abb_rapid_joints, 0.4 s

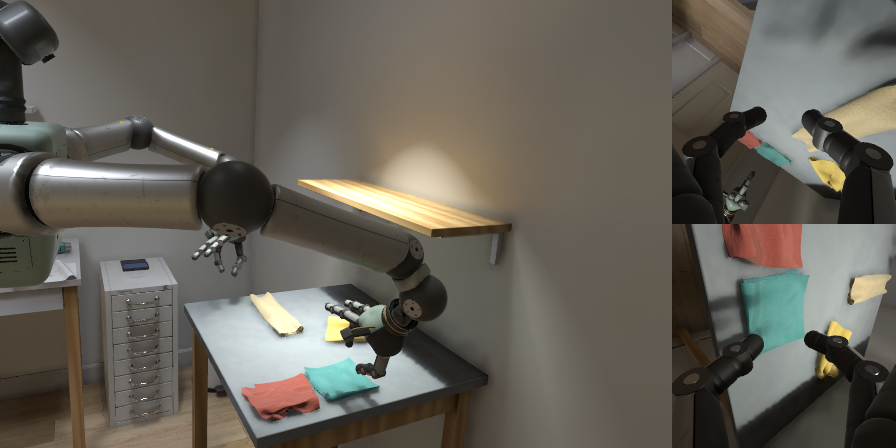R joints 100 35 -133 51 -46 69 24, 644 -289 111, -12 65 -75, -13 73 67, 35, tips 0 -27 144, 23 103 129, 0 26 146, -23 102 129. L joints 109 54 -123 94 -57 42 -14, 511 248 120, -18 -54 -82, 81 39 -44, 30, tips 0 25 145, 23 -102 129, 0 -23 146, -23 -103 129. Torso joints 702. Base. Camera 227 -1034 560, 42 88 -22, 91 -41 7
T_ROB_R: MoveAbsJ [99.6,35.3,-133.2,51.1,-45.8,69.4,23.8], vmax, fine, tool0;
T_ROB_R: g_MoveTo 35.0;
T_ROB_R: Set_thumb [0.0,-27.2,144.5];
T_ROB_R: Set_index [23.0,102.7,129.0];
T_ROB_R: Set_middle [0.0,25.5,146.2];
T_ROB_R: Set_ring [-23.0,102.4,129.1];
T_ROB_L: MoveAbsJ [108.6,54.2,-123.3,93.7,-56.8,41.6,-14.4], vmax, fine, tool0;
T_ROB_L: g_MoveTo 30.3;
T_ROB_L: Set_thumb [0.0,25.0,144.8];
T_ROB_L: Set_index [23.0,-102.2,129.1];
T_ROB_L: Set_middle [0.0,-23.0,146.4];
T_ROB_L: Set_ring [-23.0,-102.7,129.0];
Set_torso [701.7];
Set_base [0.0,0.0,0.0];

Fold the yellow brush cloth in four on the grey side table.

T_ROB_R: MoveAbsJ [99.9,36.4,-132.4,52.7,-45.8,68.1,23.2], vmax, fine, tool0;
T_ROB_R: g_MoveTo 31.7;
T_ROB_R: Set_thumb [0.0,-24.2,144.5];
T_ROB_R: Set_index [23.0,102.9,128.8];
T_ROB_R: Set_middle [0.0,22.5,146.2];
T_ROB_R: Set_ring [-23.0,102.2,129.3];
T_ROB_L: MoveAbsJ [109.0,53.2,-123.8,93.4,-57.2,41.5,-16.2], vmax, fine, tool0;
T_ROB_L: g_MoveTo 33.5;
T_ROB_L: Set_thumb [0.0,28.0,144.8];
T_ROB_L: Set_index [23.0,-102.3,129.1];
T_ROB_L: Set_middle [0.0,-26.0,146.4];
T_ROB_L: Set_ring [-23.0,-102.7,129.2];
Set_base [-0.1,0.0,0.0];
